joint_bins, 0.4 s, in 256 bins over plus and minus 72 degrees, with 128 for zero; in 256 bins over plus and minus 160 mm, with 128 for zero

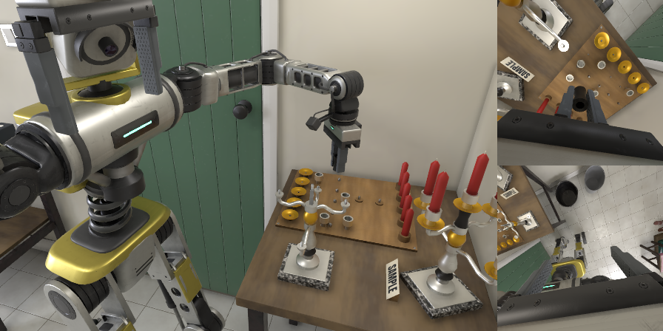R joints 165 39 -116 96 -32 110 -126, 285 -187 533, 0 0 -100, 0 -100 0, 110. L joints 82 74 -79 107 -92 94 -109, 404 368 193, 0 1 -100, -62 78 0, 22. Torso joints 449. Base. Camera 571 -433 648, -41 77 -50, 89 45 -3

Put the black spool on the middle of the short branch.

128 128 128 128 128 128 128 255 144 108 127 137 139 139 159 38 127 128 128 128
